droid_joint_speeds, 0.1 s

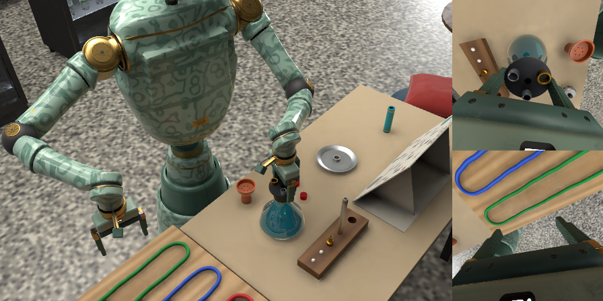R joints 51 68 -59 105 104 -101 64, 415 -390 213, 0 0 -100, 0 -100 0, 110. L joints 49 16 -53 87 92 -132 -1, 472 99 178, -1 1 -100, -99 17 1, 83. Torso joints 387. Base. Camera 1249 -502 1213, -66 35 -67, 52 85 -6

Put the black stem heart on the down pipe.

[0.01, -0.01, 0.00, -0.01, 0.00, -0.01, 0.00, 0.00, 0.00, -0.01, 0.01, -0.04, -0.03, 0.02, -0.04, 0.33, -0.001, 0.000, 0.000, 0.00]
